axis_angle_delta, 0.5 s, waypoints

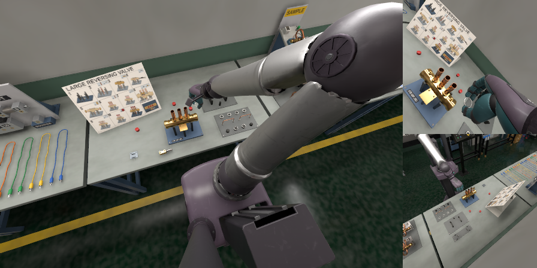R 445 19 254, 4 0 -100, 95 30 4, 20, tips 15 28 124, 21 63 125, 4 64 125, -13 57 122, -27 59 109. Base. Camera 2 135 822, 44 -14 -89, -30 -95 0

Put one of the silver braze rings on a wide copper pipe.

position: 2.3 5.8 -2.2; rotation: -0.01 0.06 1.00 1.1; gripper: 0.5; thumb: 0.0 0.4 -0.1; index: 0.0 -0.2 -0.1; middle: 0.0 -0.2 0.0; ring: 0.0 0.0 0.0; little: 0.0 0.0 0.0
base: 0.0 0.0 0.0
